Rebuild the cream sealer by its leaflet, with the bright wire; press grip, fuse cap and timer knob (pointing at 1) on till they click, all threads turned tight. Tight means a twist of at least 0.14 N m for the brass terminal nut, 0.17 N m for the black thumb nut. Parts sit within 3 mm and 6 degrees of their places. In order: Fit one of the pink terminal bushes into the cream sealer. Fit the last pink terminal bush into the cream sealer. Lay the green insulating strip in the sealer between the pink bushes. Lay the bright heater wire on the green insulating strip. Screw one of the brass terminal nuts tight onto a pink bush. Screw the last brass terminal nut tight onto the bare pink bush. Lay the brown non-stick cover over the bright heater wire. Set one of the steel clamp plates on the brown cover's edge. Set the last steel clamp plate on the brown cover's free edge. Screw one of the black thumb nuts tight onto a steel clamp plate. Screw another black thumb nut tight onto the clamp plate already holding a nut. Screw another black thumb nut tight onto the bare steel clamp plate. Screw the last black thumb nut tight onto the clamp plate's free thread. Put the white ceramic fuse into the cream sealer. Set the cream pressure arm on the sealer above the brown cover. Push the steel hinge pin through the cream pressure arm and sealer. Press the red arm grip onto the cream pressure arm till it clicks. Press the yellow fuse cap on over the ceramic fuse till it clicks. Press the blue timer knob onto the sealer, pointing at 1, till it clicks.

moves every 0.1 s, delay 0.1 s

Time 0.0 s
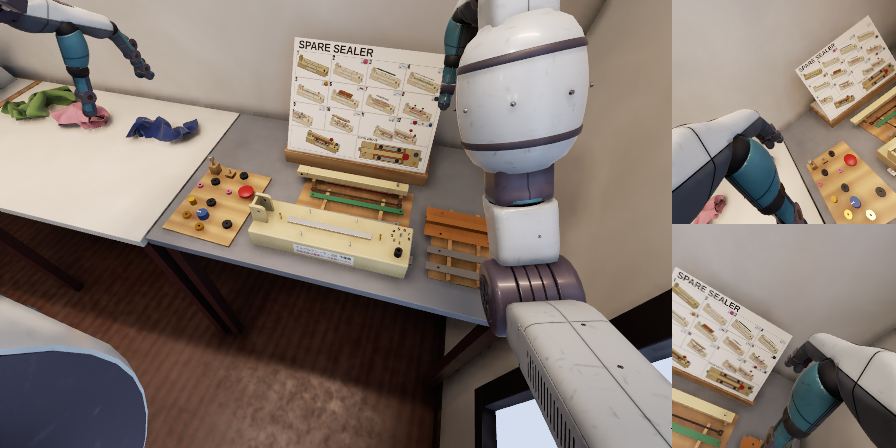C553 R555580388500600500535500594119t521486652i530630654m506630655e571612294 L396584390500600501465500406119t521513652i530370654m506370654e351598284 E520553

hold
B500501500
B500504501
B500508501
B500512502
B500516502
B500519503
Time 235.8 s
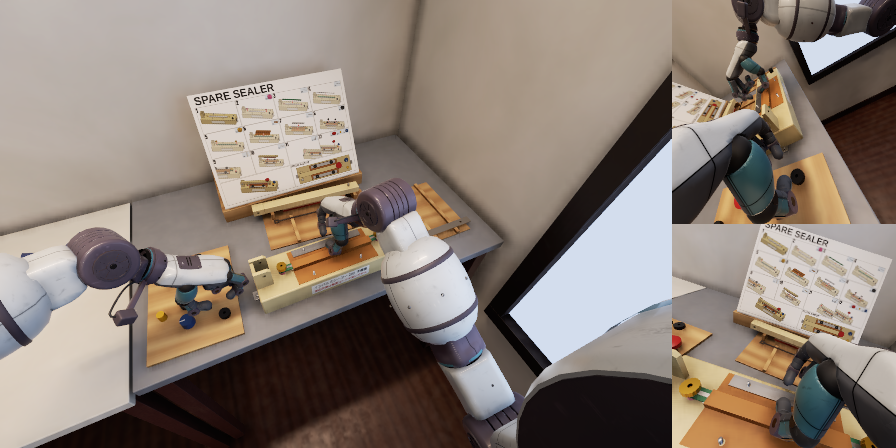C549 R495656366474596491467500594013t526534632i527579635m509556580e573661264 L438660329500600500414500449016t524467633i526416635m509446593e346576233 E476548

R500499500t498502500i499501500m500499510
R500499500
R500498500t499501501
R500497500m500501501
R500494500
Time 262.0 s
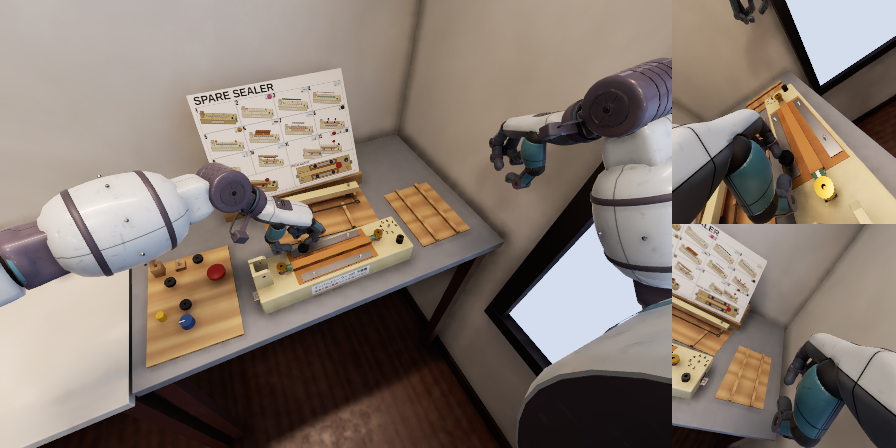C549 R589610371500600501484500599010t524537633i526580636m509555592e633630269 L479657361501600502408501461016t524466633i525413637m509446593e375581275 E476548

L525501497i501506498
L512498524
L495502533t501500500
L477501524
L472503507t490495499i500499500e488498489
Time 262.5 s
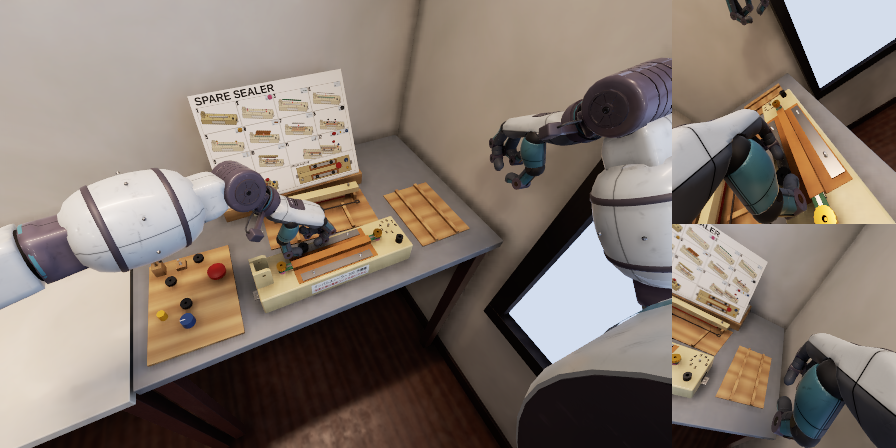C549 R589609371500600501484499599010t524537633i526580636m509555592e632630271 L484656363500600501408500461018t534471634i526418635m509446593e378582280 E476548

L487505482t494496499e484498485
L507500468t499499500e487497488
L523499476
L526500496i501507499
L512498523
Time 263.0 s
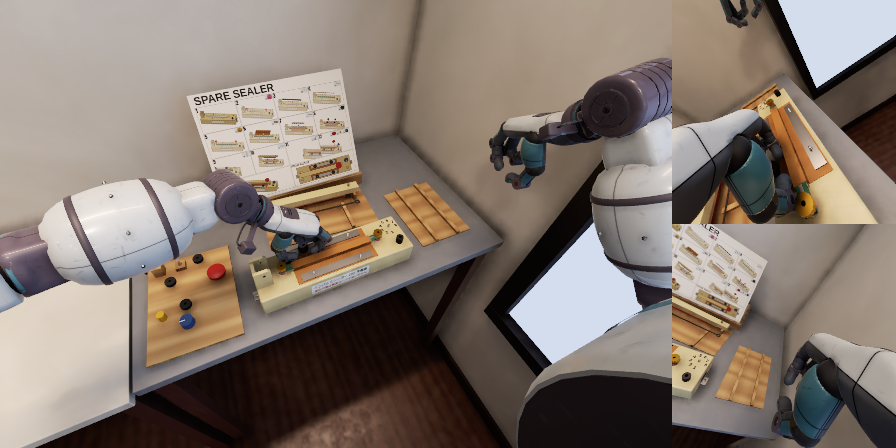C549 R589609371500600501484499599010t524537633i526580636m509555592e633630270 L483657358500600502408501461014t523465633i526417635m509446593e374581276 E476548

L494501533t500499499i500501500m500500499
L477500524t498498499i500499500m499500500e499498500
L475501505t495494498i500499500e489497490
L488502479t498498499e483497485
L507500466e487499487
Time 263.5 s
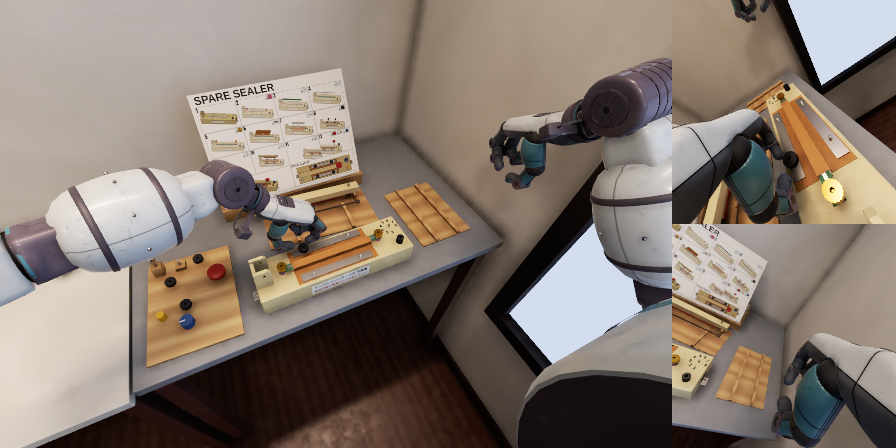C549 R589610371500600501484500599010t524537633i526580636m509555592e633630269 L478657364500600502408501461014t525466633i526418635m508446593e376581277 E476548

L523500476t499500500m501500500e501500501
L525500498i501507498
L512499524
L496502533
L485501523i500499500
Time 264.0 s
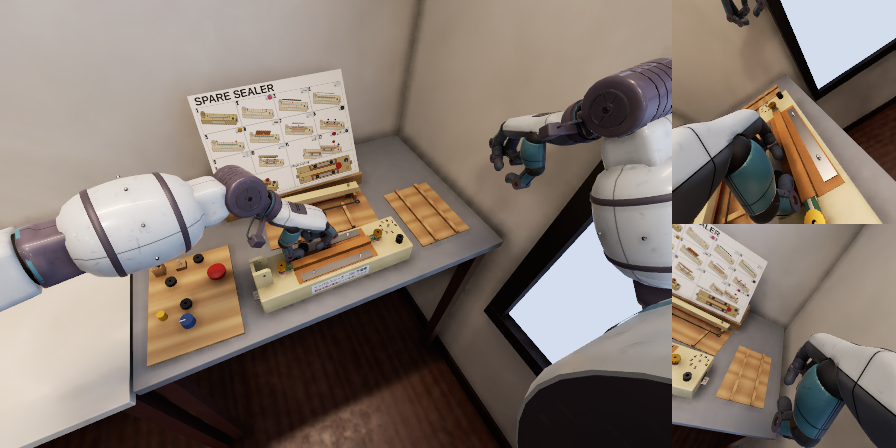C549 R589609371500600501484499599010t524537633i526580636m509555592e633630270 L485657362500600501408501461017t531470633i526419635m509446593e377582279 E476548

L485503507t493496500
L493504496t495495498
Lt498498499
Lt499499499
Lt501500500
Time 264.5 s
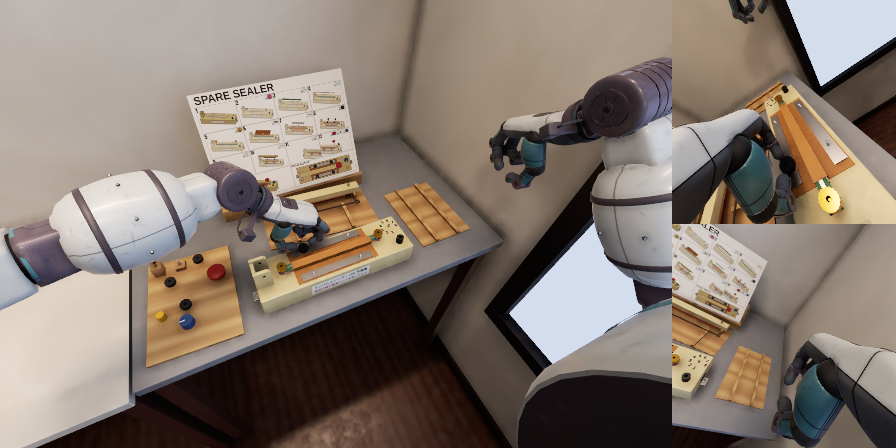C549 R589609371500600501484499599010t524537633i526580636m509555592e633630270 L481657364500600502408501461013t523465633i526418635m509446593e377582278 E476548

L500500500
L496500501
L488500502e495496497
L490500493
L502500476
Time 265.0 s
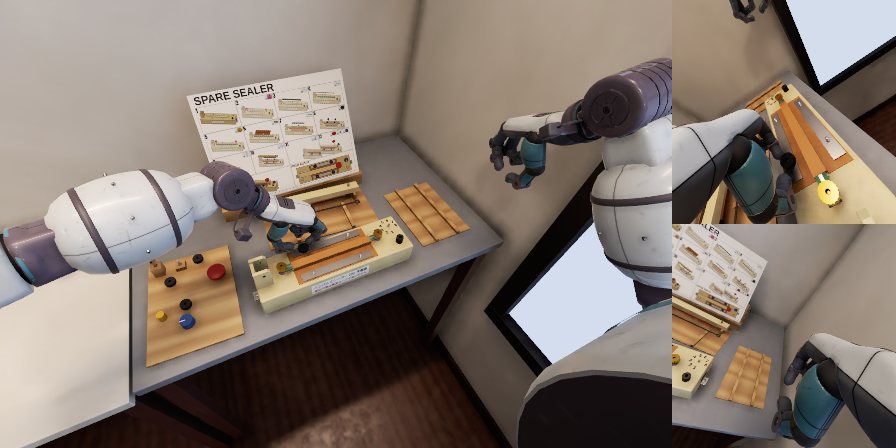C549 R589610371500600501484500599010t524537633i526580636m509555592e633630270 L478657364500600502408501461013t524465633i526418635m509446593e376582277 E476548

L517501472
L526502485i501507498
L518499511e515500515
L503500530i500501500e516499517
L485501530e507499507
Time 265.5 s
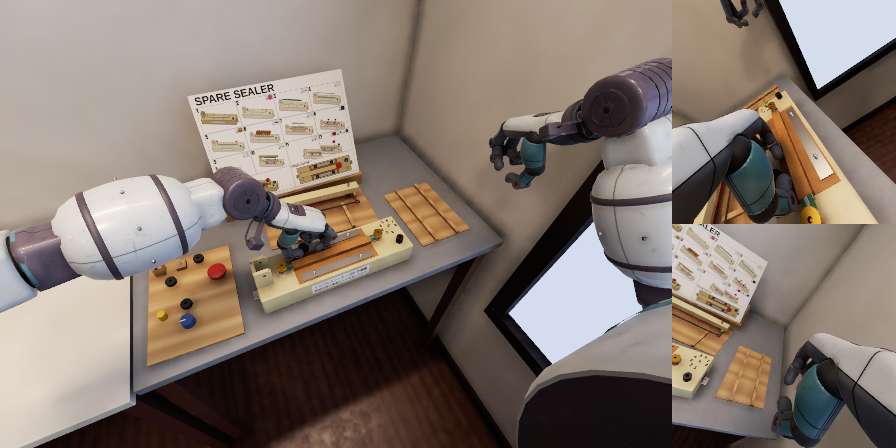C549 R589609371500600501484499599010t524537633i526580636m509555592e633630270 L485657361500600501408501461015t527467633i526419635m509446593e376582278 E476548

L475502516t495496499e495500495
L483504492t495496499
L499502470t498499500i500499500
L516499469t499500500
L525500484i501505499
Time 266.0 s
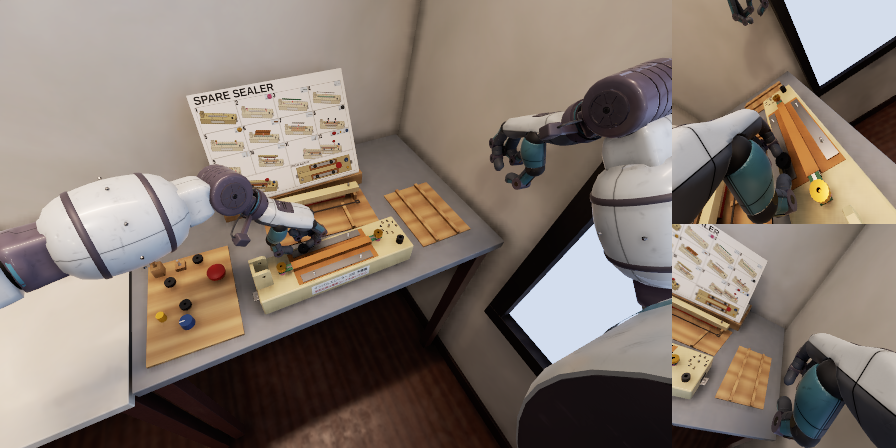C549 R589610371500600500484500599010t524537633i526580636m509555592e633630269 L480657359500600502408501461016t524465633i525413636m509446593e374581275 E476548

L517499510
L503501530i500501500e516499516
L486502530e507498508
L475500517t495497500e495497496
L483504493t494496499e488501488
